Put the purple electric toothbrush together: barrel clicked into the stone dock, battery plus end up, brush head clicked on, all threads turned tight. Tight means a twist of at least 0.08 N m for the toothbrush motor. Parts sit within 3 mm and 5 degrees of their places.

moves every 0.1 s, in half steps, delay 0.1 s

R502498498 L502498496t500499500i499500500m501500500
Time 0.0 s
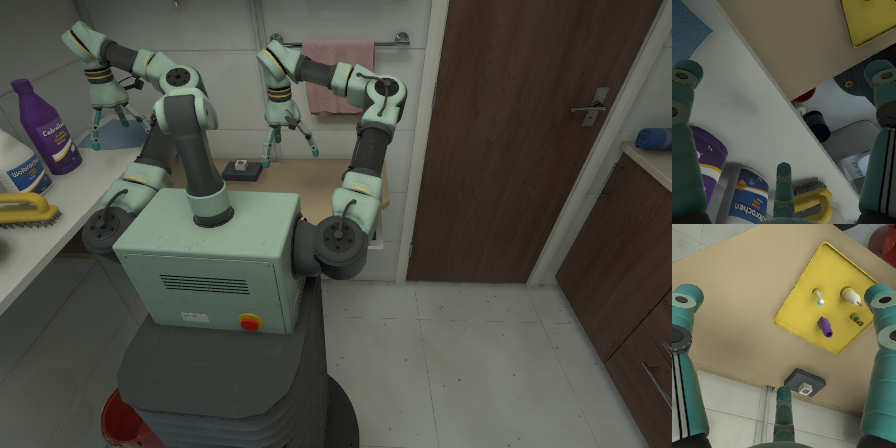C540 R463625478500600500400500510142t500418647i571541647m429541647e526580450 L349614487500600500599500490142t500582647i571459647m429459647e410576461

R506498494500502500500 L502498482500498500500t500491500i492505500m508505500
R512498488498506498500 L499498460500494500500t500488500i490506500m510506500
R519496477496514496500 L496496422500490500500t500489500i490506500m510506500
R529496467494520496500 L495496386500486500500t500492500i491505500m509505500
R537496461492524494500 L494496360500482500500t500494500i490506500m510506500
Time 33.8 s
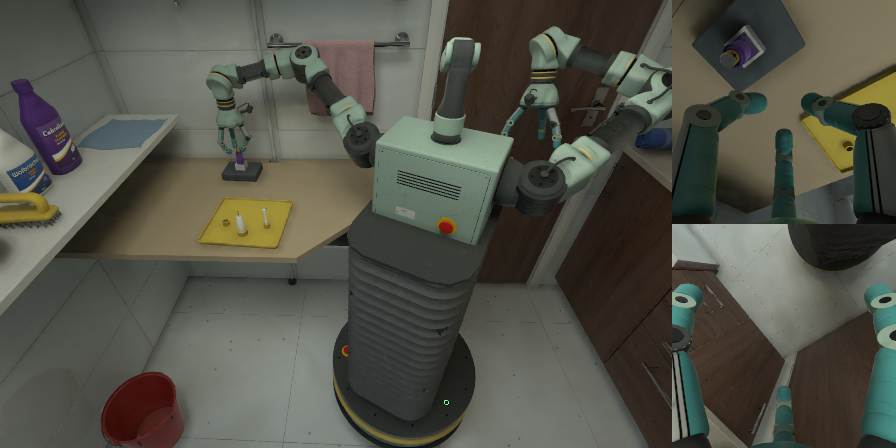C540 R638623487503596471470529591142t500418647i571541647m429541647e686581455 L407657539499600501596501471037t500526646i523487647m477487647e476586547

L530512353498570498500
L530510351498570498500
L530510351498570500500
L530510351500570500500
L530514353500570500500
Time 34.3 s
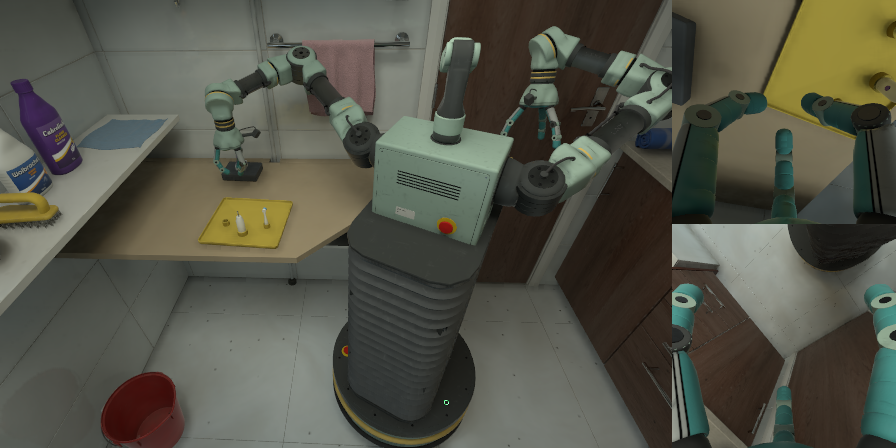C540 R638623487503596471470529591142t500418647i571541647m429541647e685581455 L413660509500600500571500429037t500526646i523487647m477487647e472587545

L530516355498570500500
L528520359498568500500
L526522367498564500500
L521518393498550500500
L516512426500532500500
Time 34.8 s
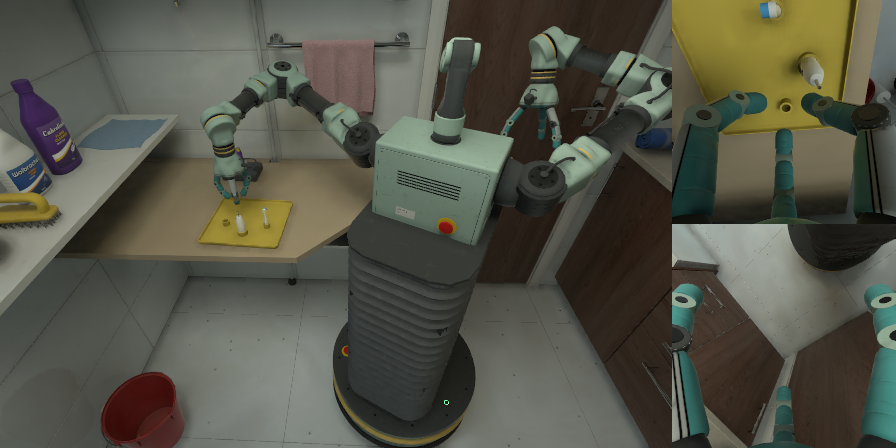C540 R638623487503596471470529591142t500418647i571541647m429541647e685581455 L420665475500600500523500403037t500526646i523487647m477487647e454597535

L509506462500516500500
hold
L502498496
hold
hold
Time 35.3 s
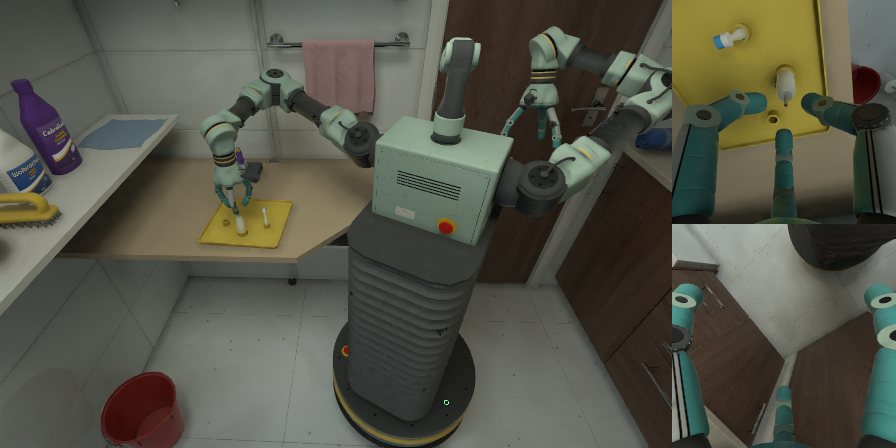C540 R638623487503596471470529591142t500418647i571541647m429541647e685581455 L421666471500600500516500401037t500526646i523487647m477487647e451599532

L500512496
L500528494
L500552494
L500568496
L502562498
L502546498
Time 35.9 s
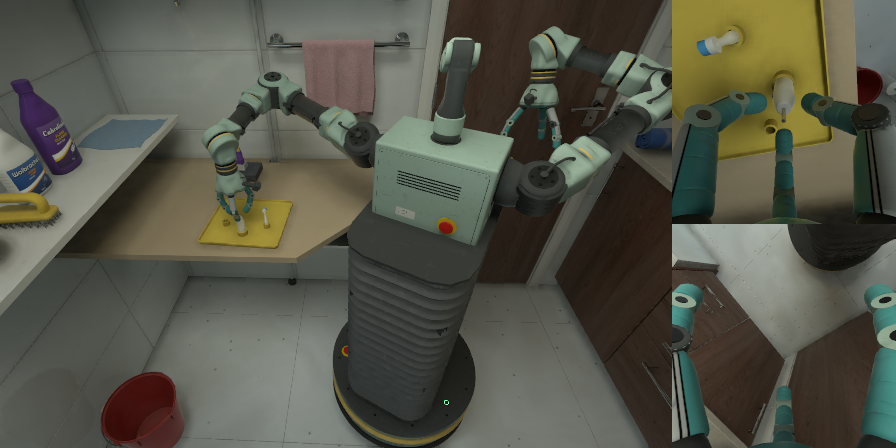C540 R638623487503596471470529591142t500418647i571541647m429541647e685581455 L421674470500600500516500401037t500526646i523487647m477487647e450601531

L502522498
hold
hold
Lt500496500i496502500m504502500
Li495503500m505503500
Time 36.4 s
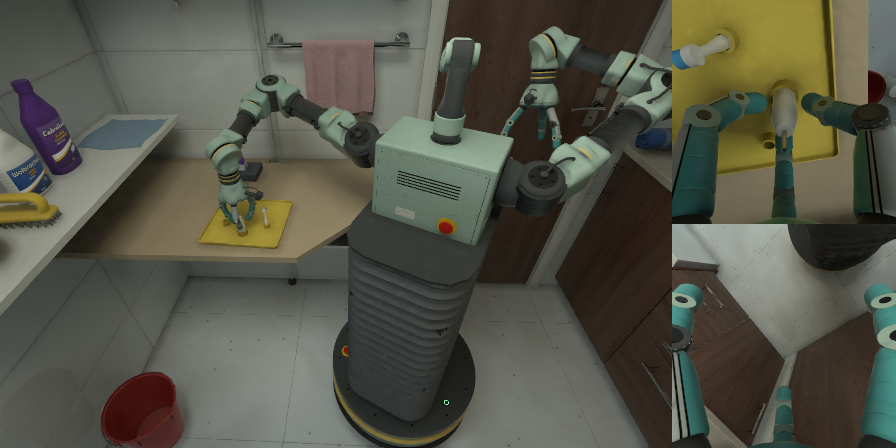C540 R638623487503596471470529591142t500418647i571541647m429541647e685581455 L421680470500600500516500401035t500526646i522487647m478487647e449603531

Lt500496500
Lt500496500i495503500m505503500
Lt500496500i495503500m505503500
Lt500496500i495503500m505503500
Lt500499500i498501499m502501499
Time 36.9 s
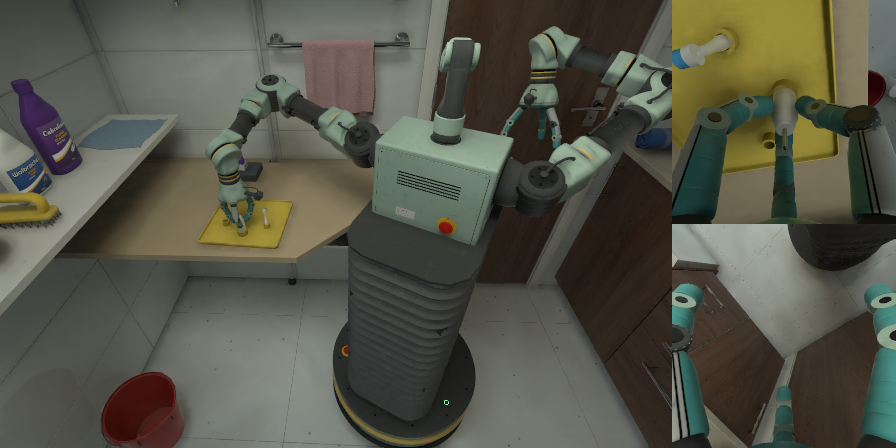C540 R638623487503596471470529591142t500418647i571541647m429541647e685581455 L421680470500600500516500401022t500520647i516491647m484491648e449603531

Lt500494497i491505495m509505495
Lt500488494i484509490m517509490
Lt500484492i479512487m521512487
L500496496
L500486496i480511488
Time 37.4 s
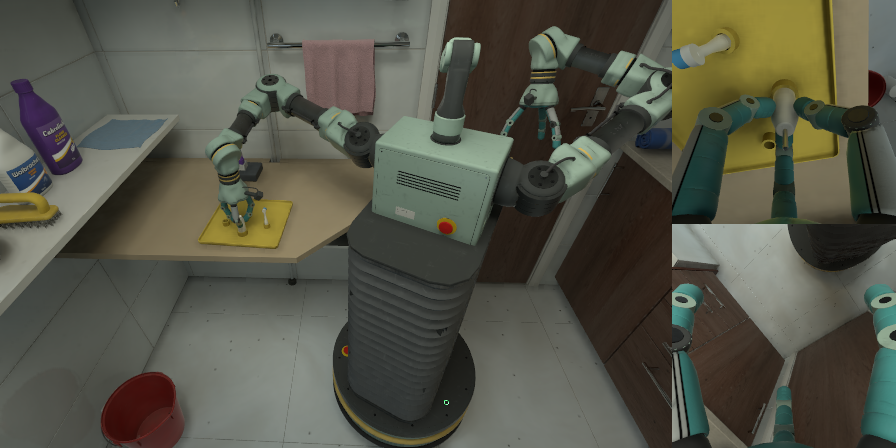C540 R638623487503596471470529591142t500418647i571541647m429541647e685581455 L421680470500600500516500401019t500518646i515492646m485492646e449603531

L500470498m520511488
L500446498i481511488
L500428498
L500430498
L502444498
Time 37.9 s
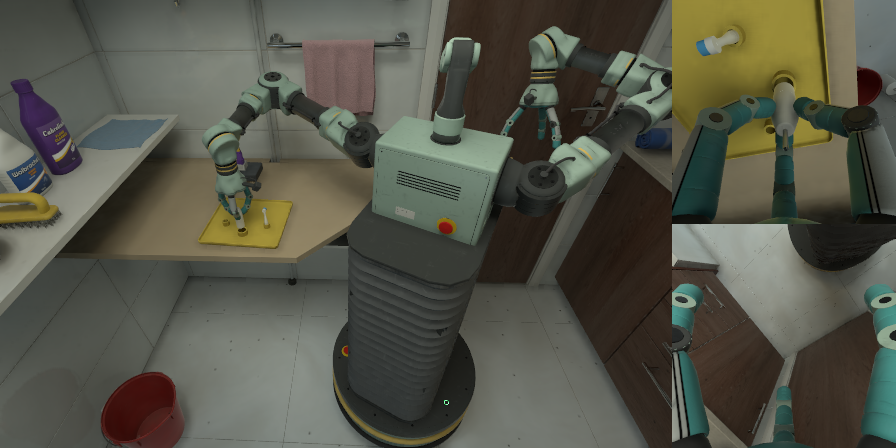C540 R638623487503596471470529591142t500418647i571541647m429541647e685581455 L421669470500600500516500401019t500518646i515492646m485492646e451600532

L502468496
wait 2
L500498498
hold
L500496500500498500500
L498492512500484500500
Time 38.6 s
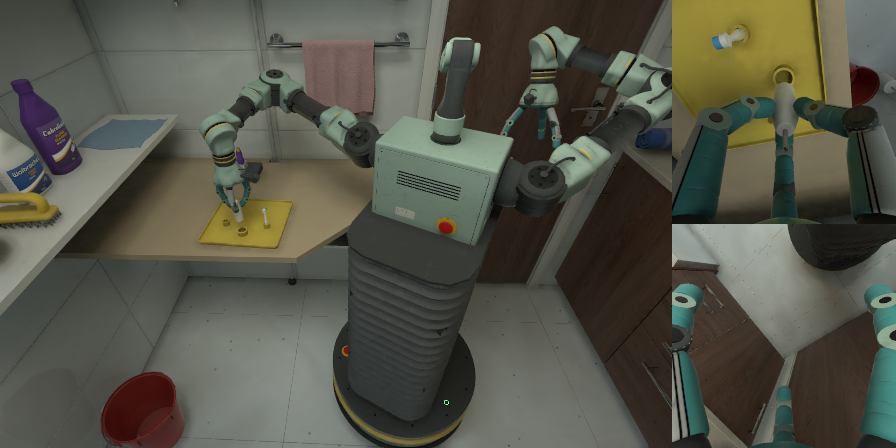C540 R638623487503596471470529591142t500418647i571541647m429541647e685581455 L421666470500600500516500401019t500518646i515492646m485492646e451599532

L493484530500466500500
L488474558500436500500
L484466578500414500500e559440534
L482460593502398500500
L483460596502394500500
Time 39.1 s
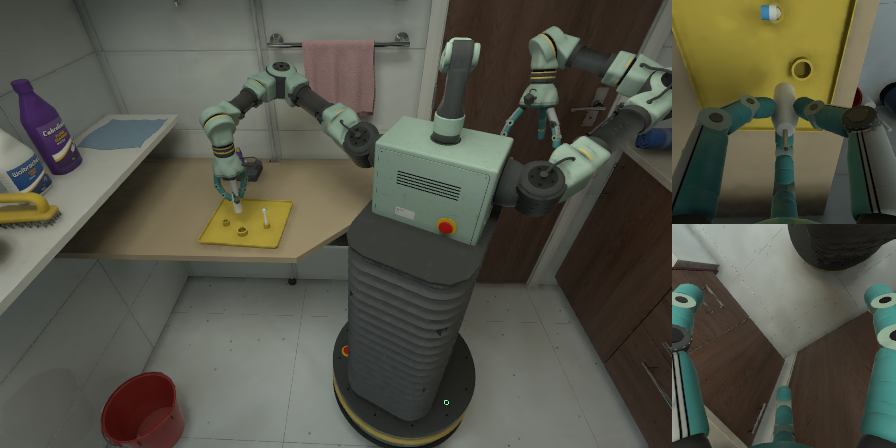C540 R638623487503596471470529591142t500418647i571541647m429541647e685581455 L419661482500600500555500417019t500518646i515492646m485492646e461590538

L481460597502392500500
L481460595502392500500
L481460595502394500500
L481460595502394500500
L482460593502396500500
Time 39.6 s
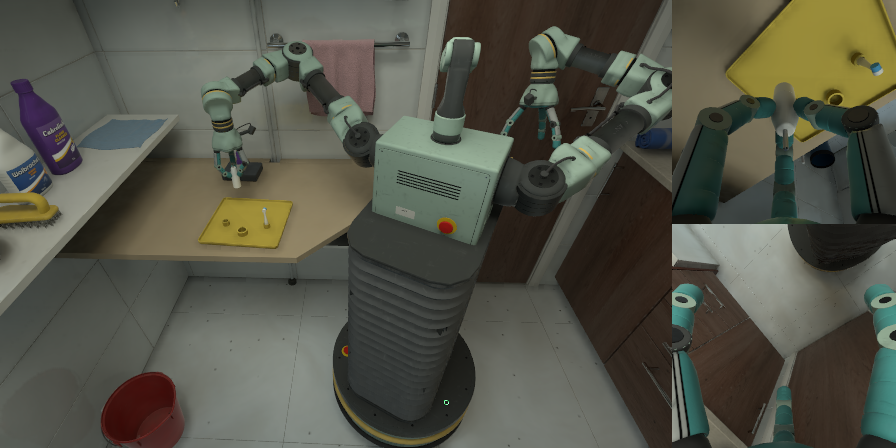C540 R638623487503596471470529591142t500418647i571541647m429541647e685581455 L414653504500600500599500485019t500518646i515492646m485492646e472581542

L482462593502396500500
L482466593502396500500
L481472597502396500500
L481480599502394500500
L479486601502394500500
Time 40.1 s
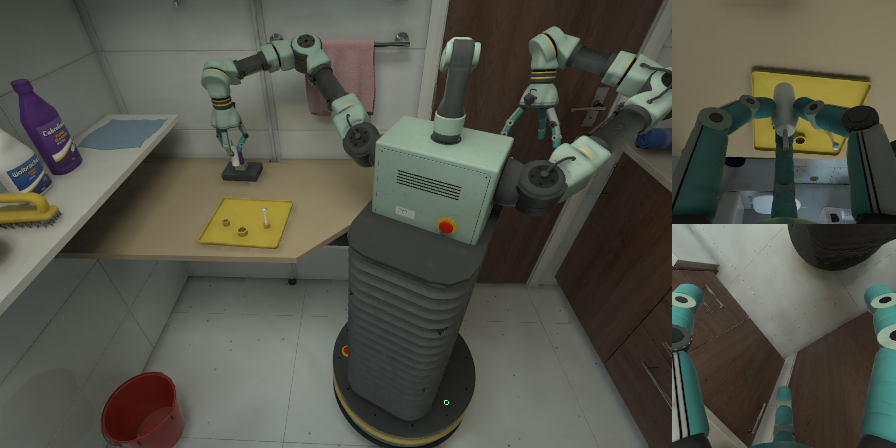C540 R638623487503596471470529591142t500418647i571541647m429541647e685581455 L410646527500600501578500562019t500518646i515492646m485492646e477577544

L481494599502394500500
L481498599502396500500
L481502597502396500500
L481506597504396500500
L484512584504410500500
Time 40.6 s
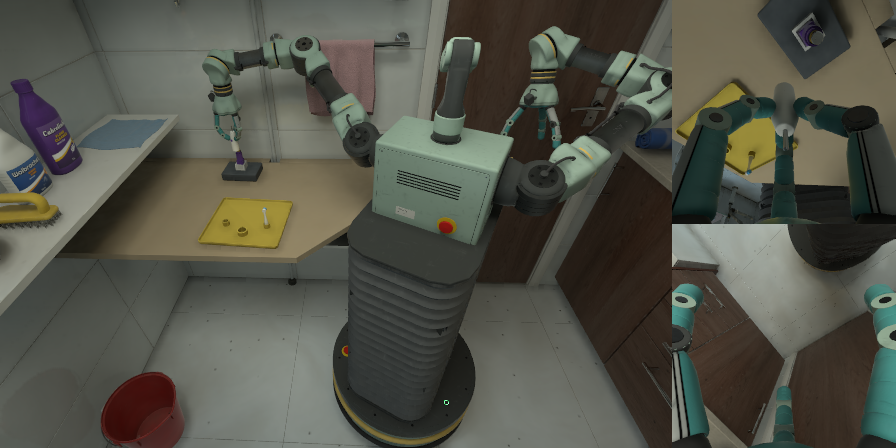C540 R638623487503596471470529591142t500418647i571541647m429541647e686581455 L405645550499600500508500600019t500518646i515492646m485492646e474581544

L488516564502438500500
L493514538502466500500
L496506516502484500500
hold
hold
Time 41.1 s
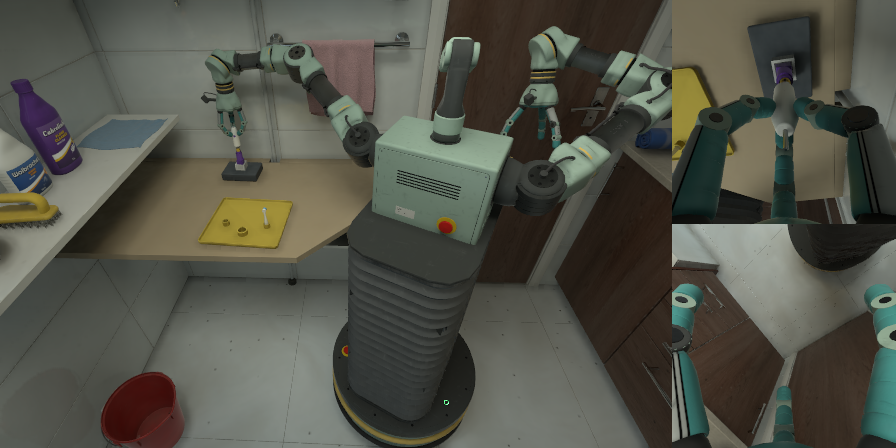C540 R638623487503596471470529591142t500418647i571541647m429541647e686581455 L403649562499600501471499596019t500518646i515492646m485492646e471585544

hold
hold
L500508498
L500516496
L500522496i482512489m520510488
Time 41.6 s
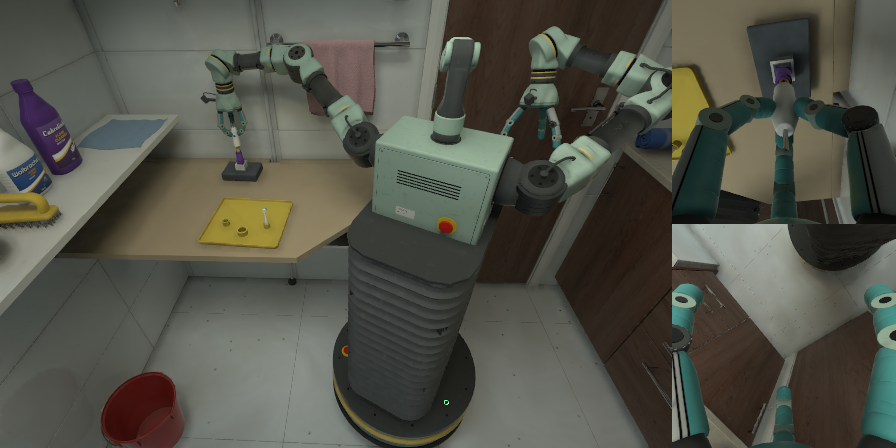C540 R638623487503596471470529591142t500418647i571541647m429541647e686581455 L403649562499600502470498596019t500518646i515492646m485492646e471585544

L500522496
L502518498
L502514498
L502512498
L500510496500508500500
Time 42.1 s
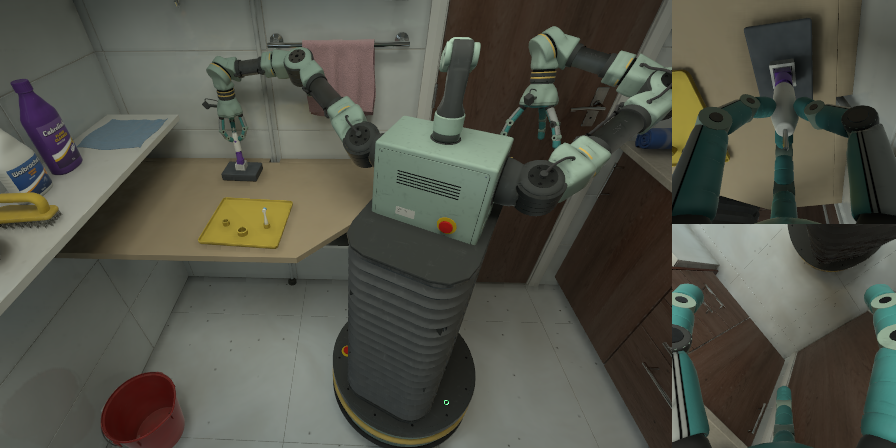C540 R638623487503596471470529591142t500418647i571541647m429541647e686581455 L403655562499600502470498596019t500519646i515492646m485492646e471589545

L500506496500548500500
L500500496500594500500e494500496
L498500498500626500500
L498500498500636498500
L498500498500640498500
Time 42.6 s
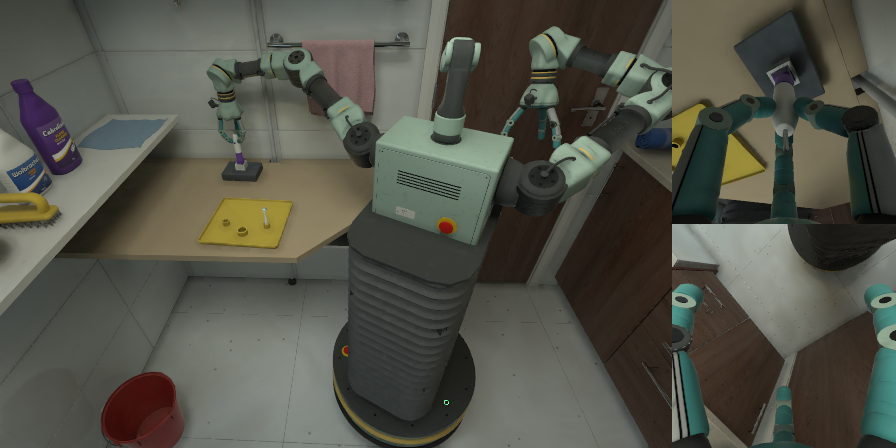C540 R638623487503596471470529591142t500418647i571541647m429541647e685581455 L403656562500600501527499596019t500518646i515492646m485492646e470589545

L498500498502640498500
L500500498502640500500e494500498
L500500498500640500500
L500500500500640500500
L500500500500640500500
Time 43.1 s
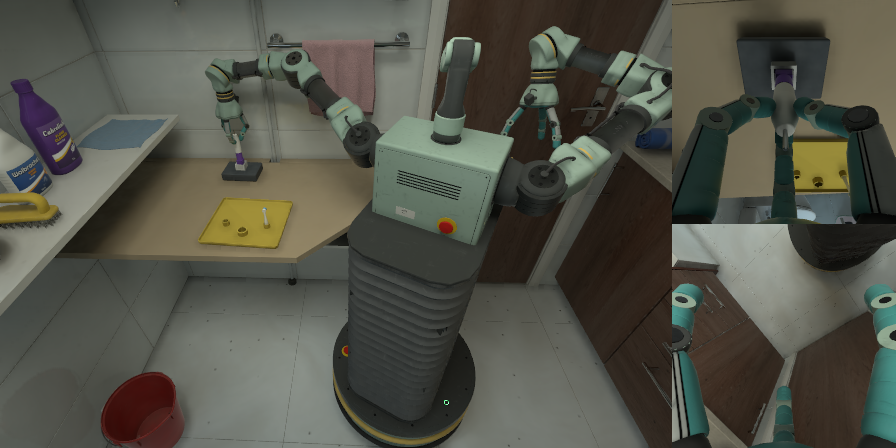C540 R638623487503596471470529591142t500418647i571541647m429541647e686581455 L402656562501600500598498520019t500518646i515492646m485492646e469590544

L500500500500640498500
L500500500500640500500e500502500
L502500500500640500500
L502500498500640500500
L502500498500638500500
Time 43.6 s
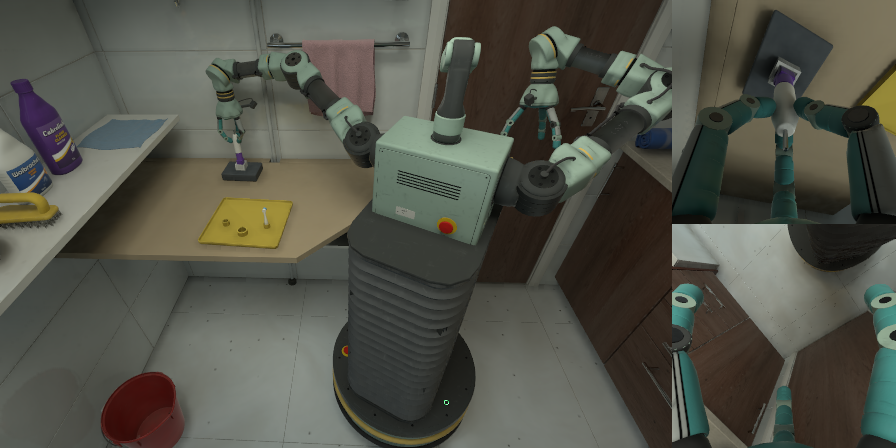C540 R638623487503596471470529591142t500418647i571541647m429541647e685581455 L402656562501600499563498422019t500518646i515492646m485492646e469590544

L502500498500638500500
L502500498500640500500e506496504
L504500498500640498500
L504500498500640498500
L502500496500640500500
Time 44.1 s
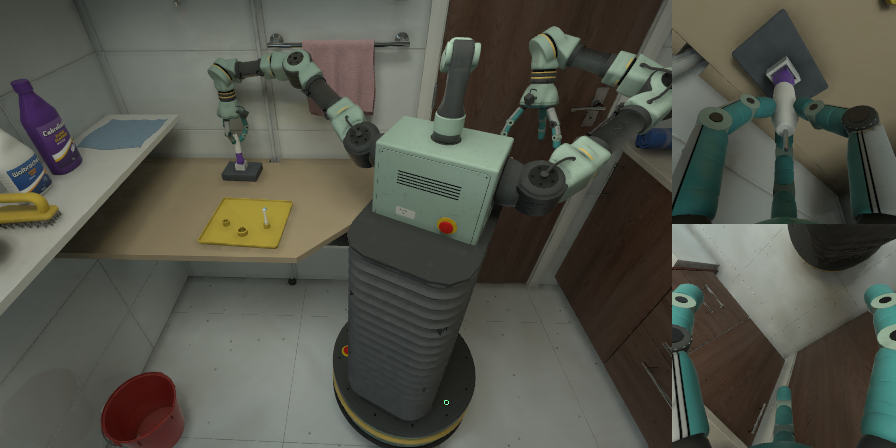C540 R638623487503596471470529591142t500418647i571541647m429541647e685581455 L403656563500600498471498404019t500518646i515492646m485492646e470589545

L502500496500640500500
L502500496500632500500
L502500496500592500500
Li481510489m519510489
hold
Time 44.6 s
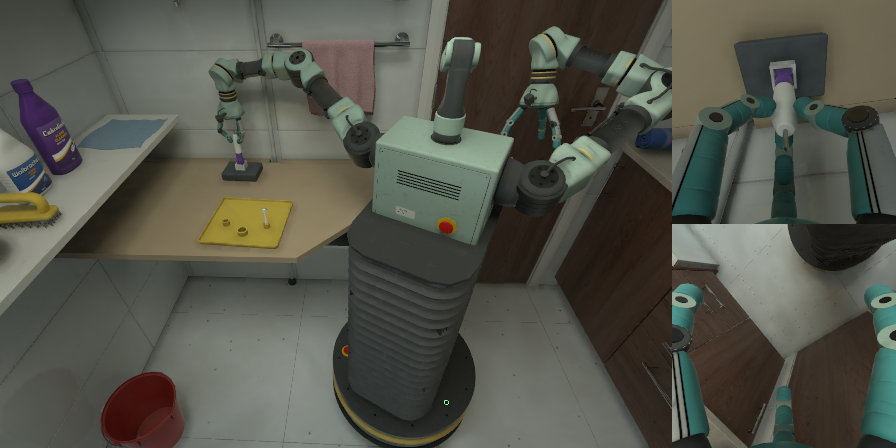C540 R638623487503596471470529591142t500418647i571541647m429541647e685581455 L403656562498600499404498473019t500518646i515492646m485492646e472589546

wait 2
Lt500492496i490506495m510505495
Lt500500501i499500500m501500500
Lt500502500i501499500m499499500
Lt500503500i502499500m498499500
Lt500503500i503498500m497498500
Lt500502500i502499500
Lt500500499
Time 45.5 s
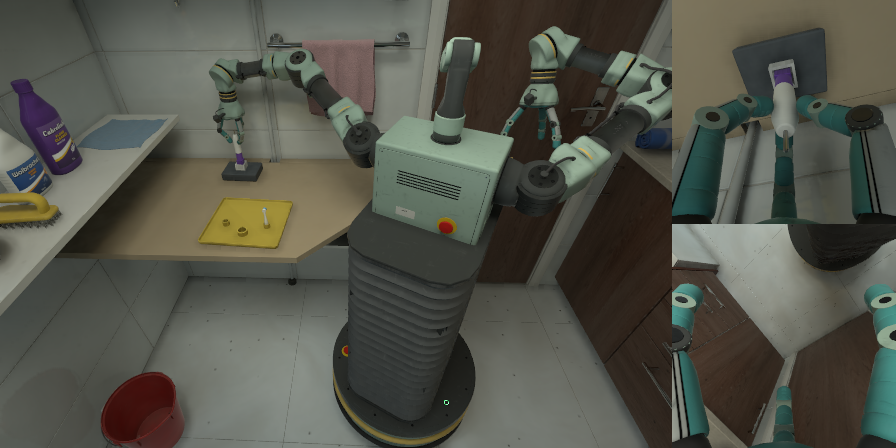C540 R638623487503596471470529591142t500418647i571541647m429541647e685581455 L403657562498600499402498478025t500522646i517490646m483490646e472590546

Lt500501500i502499500m498499500
L500494498502476500500i502499500e496494496
L498494496502432500500i502499500
L498494496502392500500m499499500
L500494496502372500500
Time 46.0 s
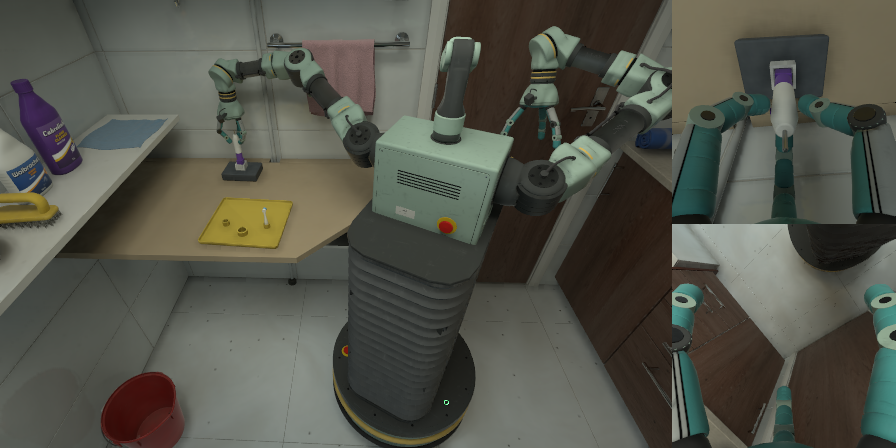C540 R638623487503596471470529591142t500418647i571541647m429541647e686581455 L403656562498600499416498446031t500523646i520488646m480489647e471589546

L500494498502368500500
L500496498502368500500
L500496496502368500500e498500498
L500498496502366500500
L502498496502366500500
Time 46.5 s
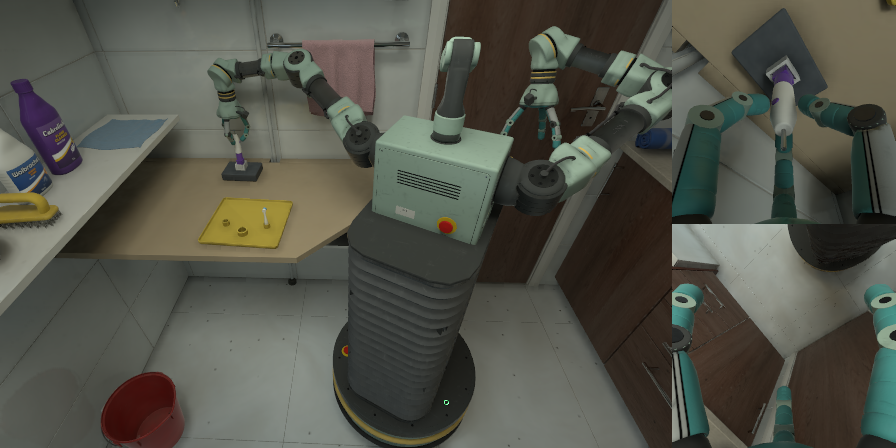C540 R638623487503596471470529591142t500418647i571541647m429541647e686581455 L403656562499600499504499400031t500523646i520488646m479488647e471589545

L502498496502368500500
L502496498502368500500
L500496498502368500500e498498496
L500496498500366500500
L500496496500366500500
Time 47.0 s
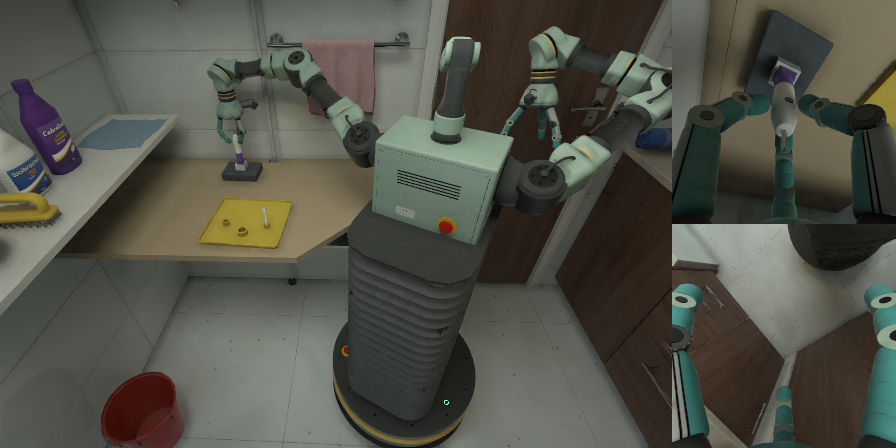C540 R638623487503596471470529591142t500418647i571541647m429541647e686581455 L403656562500600500583500444031t500523646i520488646m479488647e471589545

L500496496500366500500
L500498496502368500500
L502498498502368500500
L502496498500368500500e500500500
L502496498500366500500
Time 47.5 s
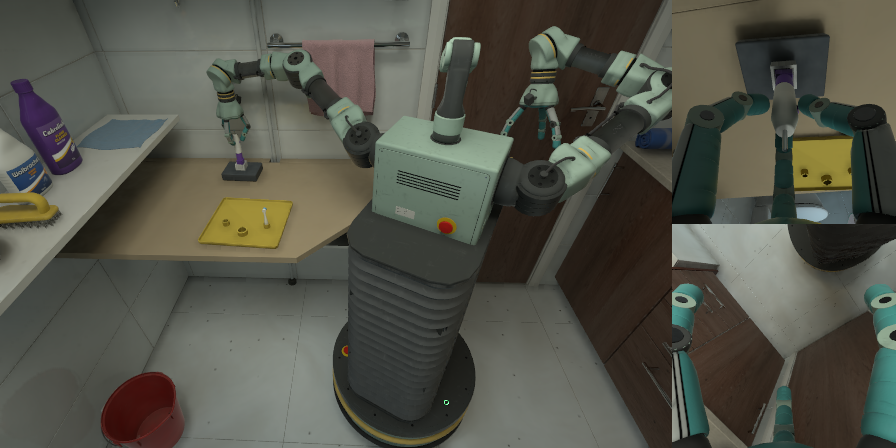C540 R638623487503596471470529591142t500418647i571541647m429541647e686581455 L403656562500600500590500544031t500523646i520488646m479488647e470590545

L500496498500366500500
L500498496500392500500t500496500i496502500m504502500
L500496496500438500500
L502496496500476500500t500496500i496502500m504503500
Lt500496500i496502500m504503500
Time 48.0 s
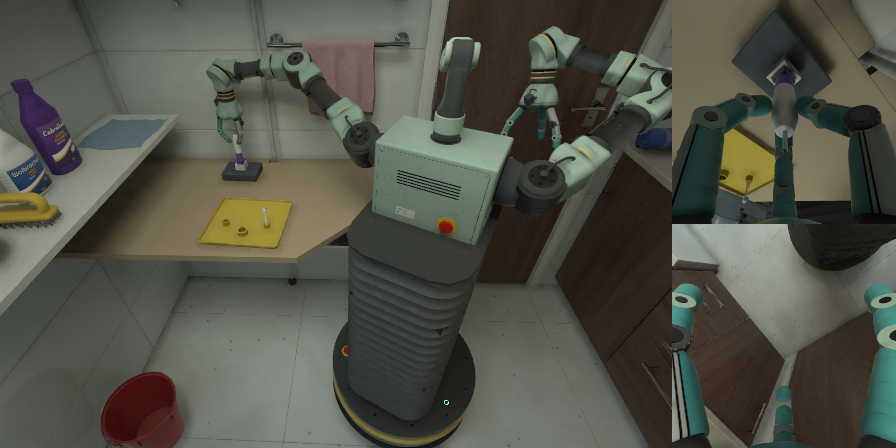C540 R638623487503596471470529591142t500418647i571541647m429541647e686581455 L403656562500600500530500595024t500520646i517490647m482490647e470590545

Lt500501500i496503500m504503500
Lt500498499i497502498m503502498
Lt500492496i489506494m511506494
Lt500485493i482509489m518510489
L500496498500526500500t500484492i480511488m520511488
L502496498500572500500t500485493i481511489e500496498
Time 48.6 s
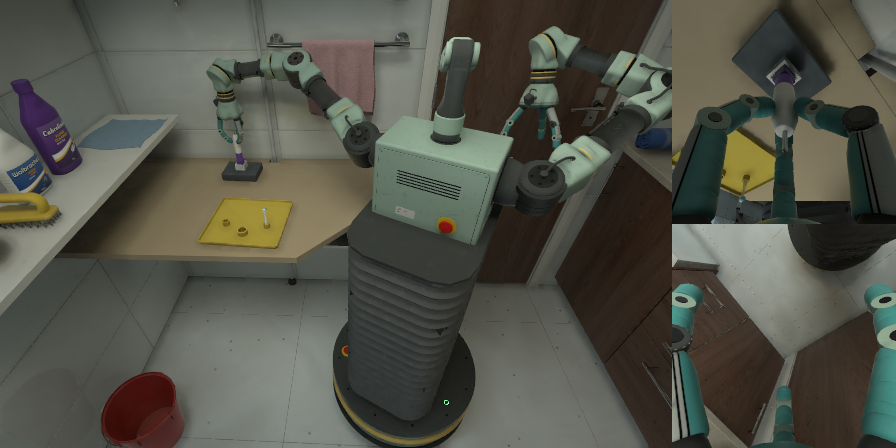C540 R638623487503596471470529591142t500418647i571541647m429541647e686581455 L403656562500600500531500595020t500518646i515491646m485491646e470590545

L502496498500610500500
L502496498502630500500
L500496496502634500500
L500496496500636500500
L500496496500636500500e500502500
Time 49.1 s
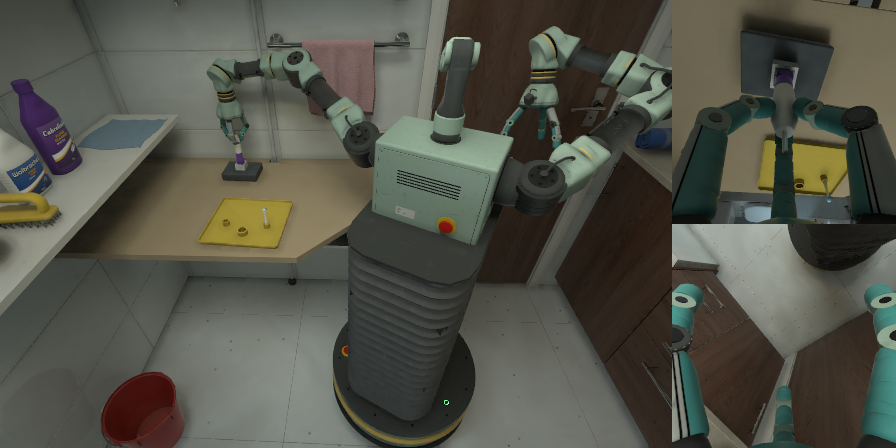C540 R638623487503596471470529591142t500418647i571541647m429541647e686581455 L403656562500600500593500537019t500518646i515491646m485491646e470590545

L500496498500636500500
L502496498502636500500
L502496498502636500500e500498500
L502496498500636500500
L502496498500636500500
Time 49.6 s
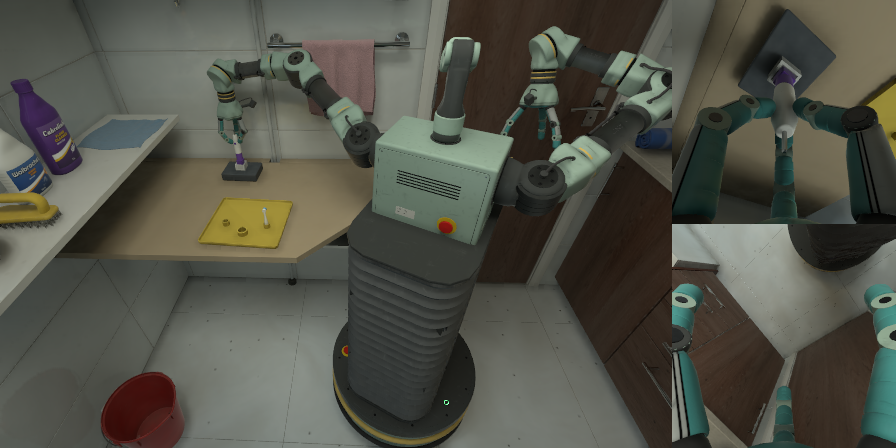C540 R638623487503596471470529591142t500418647i571541647m429541647e686581455 L403656562500600500583500444019t500518646i515491646m485491646e471589545

L500496498500636500500
L500498496500636500500e498500498
L500498496500636500500
L502496496500636500500
L502498498500636500500
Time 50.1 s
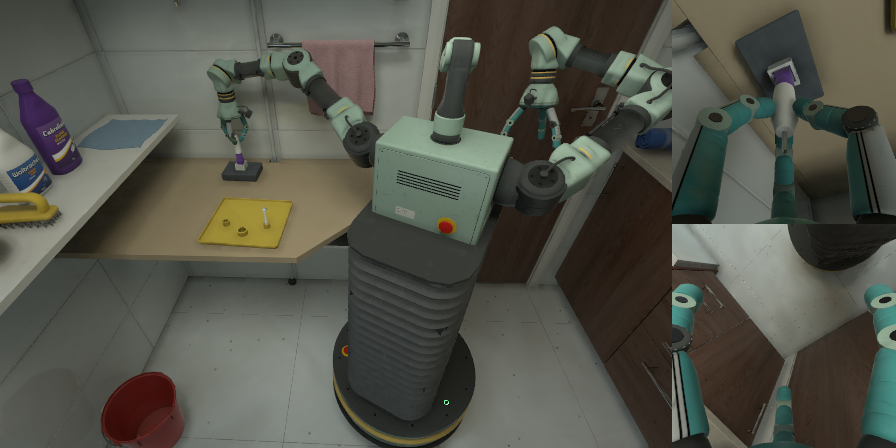C540 R638623487503596471470529591142t500418647i571541647m429541647e686581455 L403656562500600500491500400019t500518646i515491646m484491646e470589545

L502498498500636500500e498498500
L502498498500636500500
L500498498500636500500
L500498496500610500500
L500498496500564500500
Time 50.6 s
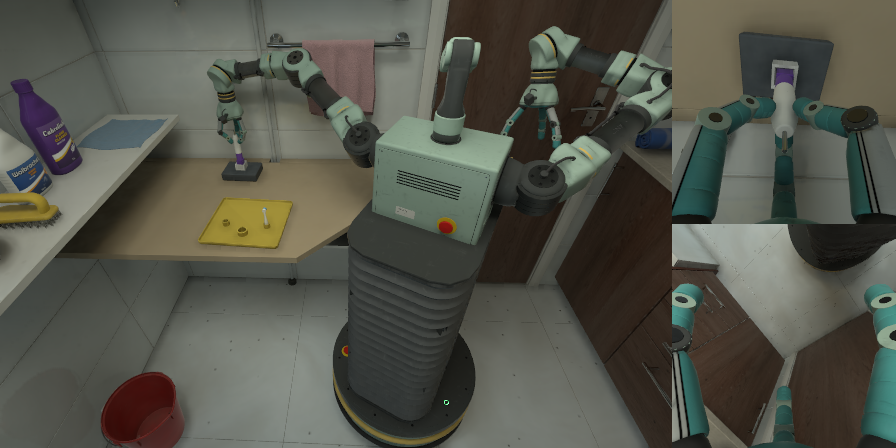C540 R638623487503596471470529591142t500418647i571541647m429541647e686581455 L403656562500600500405500469019t500518646i515491646m485491646e470589545

hold
hold
hold
L500496498500500500500t500489495i486508492m515509492
Lt500496499i495503498m505503498
Lt500501500i501500500m499500500
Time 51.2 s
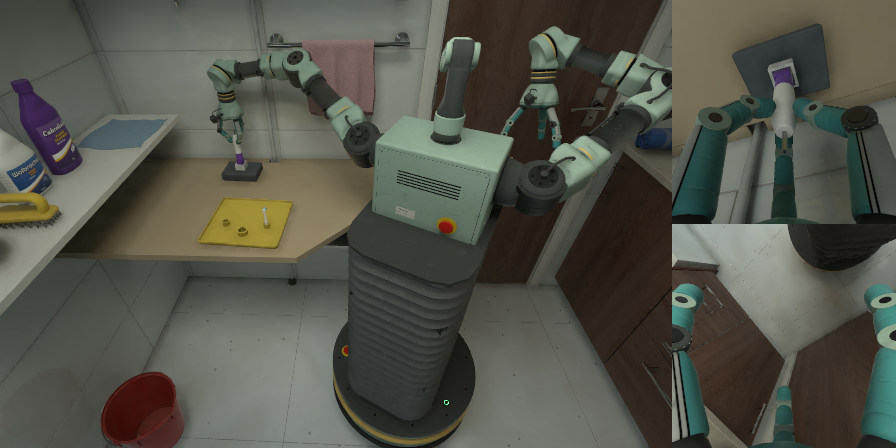C540 R638623487503596471470529591142t500418647i571541647m429541647e686581455 L403656562500600500401500487019t500518646i515491646m484491646e470589545

Lt500502500i502499500m498499500
L502498498t500503500i502499500m497499500
Li502499500m498499500
Lt500502500
Li502499500m498499500
Lt500501500i502499500
Lt500501500i502499500m499499500
L500496496500492500500t500501500m499499500
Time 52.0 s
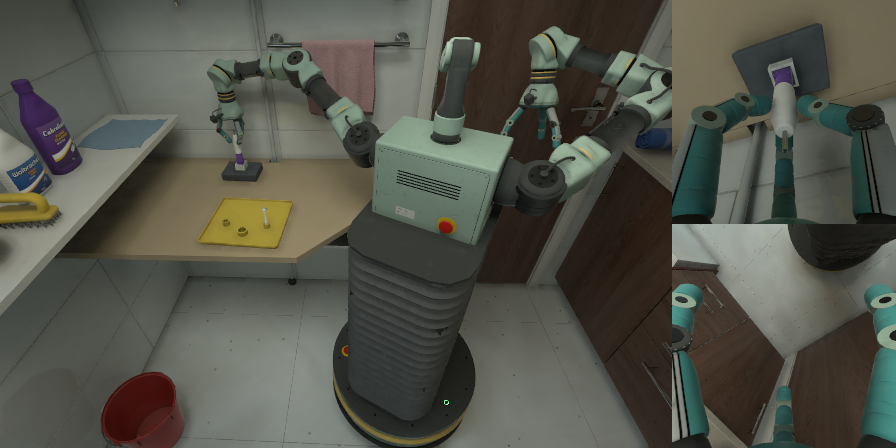C540 R638623487503596471470529591142t500418647i571541647m429541647e686581455 L403657562500600500401500487029t500522646i519489646m480489647e470589545

L500496496500454500500
L500496496500410500500
L502496496500380500500
L502496496500370500500t500501500e500500500
L502496498500368500500
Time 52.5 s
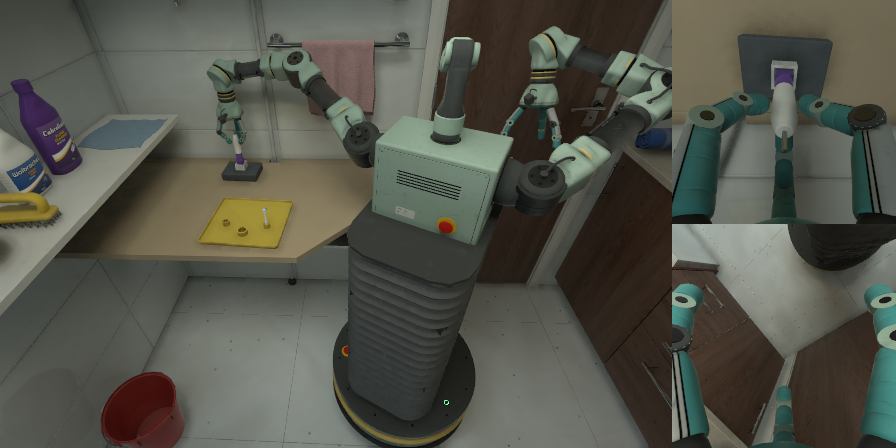C540 R638623487503596471470529591142t500418647i571541647m429541647e686581455 L403656562500600500423500437031t500523646i520488646m479488647e470589545

L500496498500366502500
L500496498500366502500
L500496496500366500500
L502496498502368500500e498498498
L500498498502368500500
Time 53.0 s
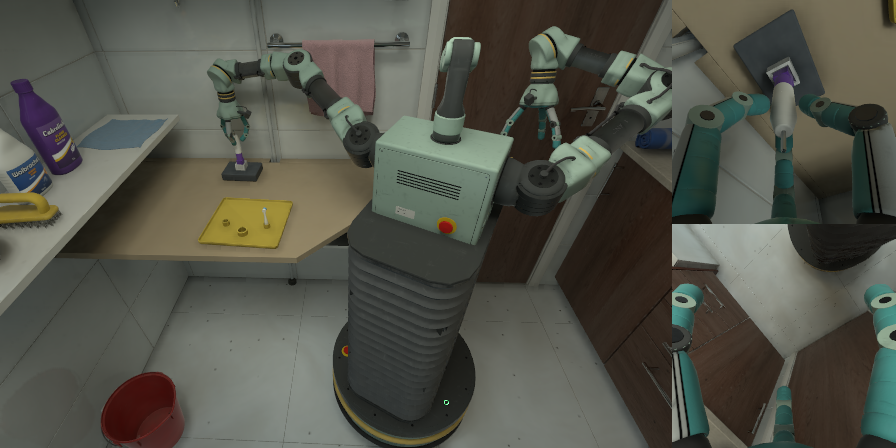C540 R638623487503596471470529591142t500418647i571541647m429541647e686581455 L403656562500600499506499400032t500524646i520488646m479488647e470590545

L502498498500368500500
L500496496500368500500
L500496496500366500500
L500496496500366500500e500498498
L502498498500366500500
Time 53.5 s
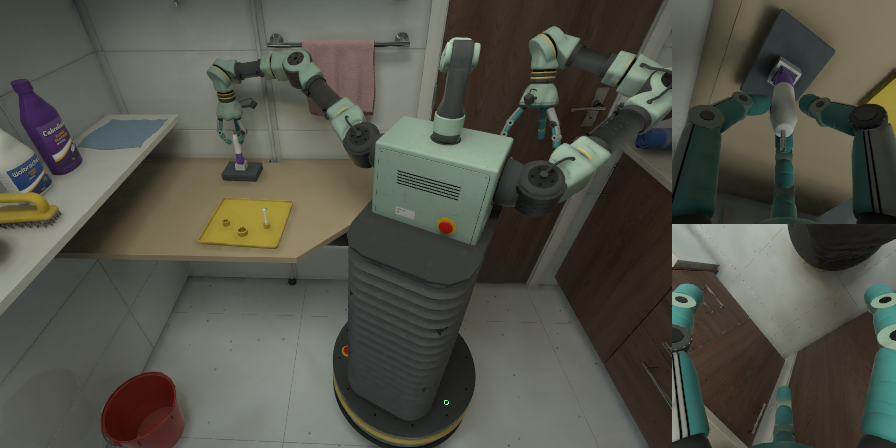C540 R638623487503596471470529591142t500418647i571541647m429541647e686581455 L403656562500600500589500455032t500524646i520488646m479488647e470590545

L502496498500368500500
L502496498500368502500
L500496496500368502500
L500498498500368500500
L500498496500374500500t500497500i497502500m504502500e498498498
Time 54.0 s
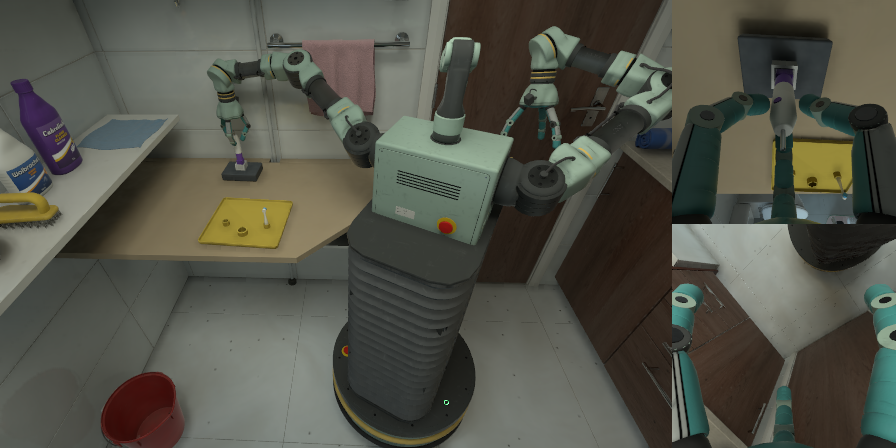C540 R638623487503596471470529591142t500418647i571541647m429541647e686581455 L403656562500600500584500555032t500524646i520488646m479488647e471590545

L500496496500414500500t500496500i496502500
L502496496500458500500i496502500m504502500
L502496498t500496500i496502500m504503500
Lt500496500i496502500m504503500
Lt500501500i500500499m505503500
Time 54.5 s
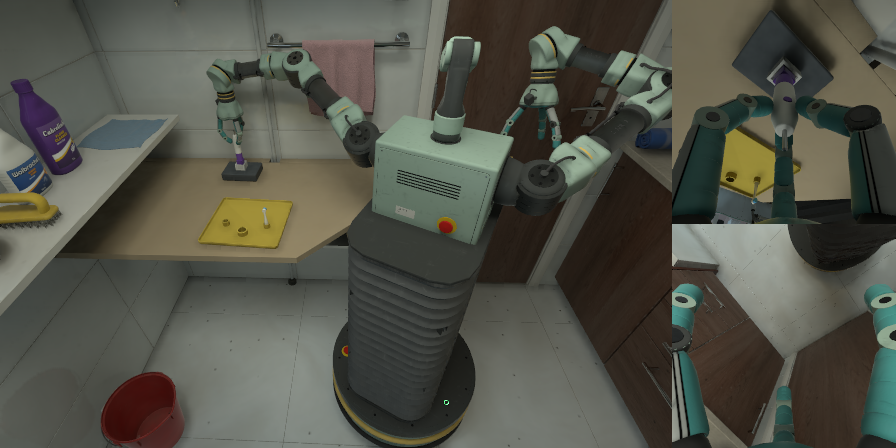C540 R638623487503596471470529591142t500418647i571541647m429541647e686581455 L403656562500600500539500592023t500520646i517490647m484491647e470589545

Lt500496498i493505496m507504496
Lt500490495i485509492m514508492
L500498498502506500500t500488495m514508491
L502496498502544500500m513507492
L502496498502584500500
L502496498500614500500
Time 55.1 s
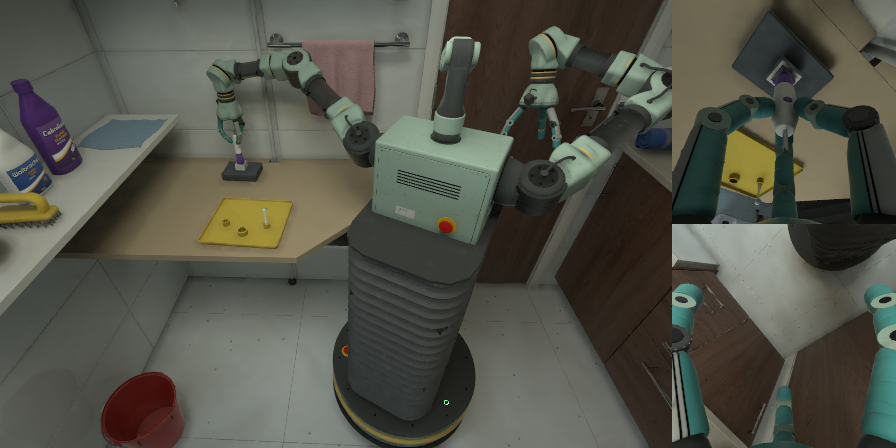C540 R638623487503596471470529591142t500418647i571541647m429541647e686581455 L403656562500600500552500585020t500519646i515491646m485492646e470589545

L500496498500624500500i486509492m514508492
L500496496500626500500t500488495i484511491m516509491e500500498
L502496496500626500500t500486493i482512489m519510489
L502496496500626500500t500485493m519510488
L502496496500626500500
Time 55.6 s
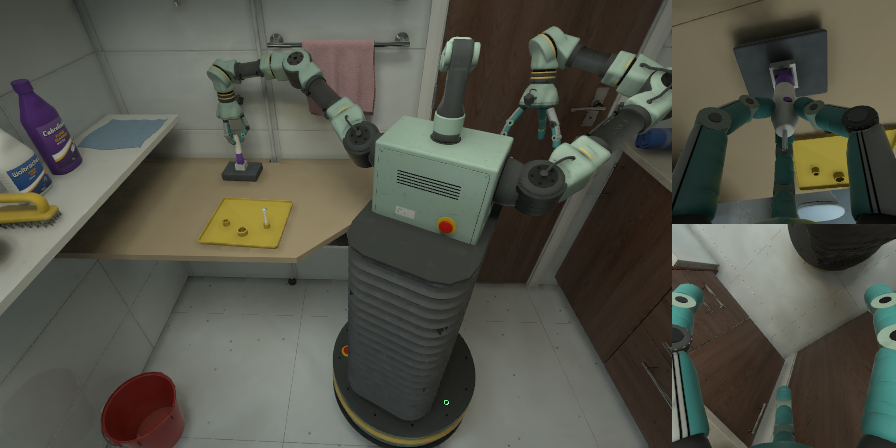C540 R638623487503596471470529591142t500418647i571541647m429541647e686581455 L403657562500600500599500515019t500518646i515491646m485492646e470590545

L500496496500626500500
L500498498500624500500e498498498
L500498498500624500500
L502498498500626498500
L502498496500626500500
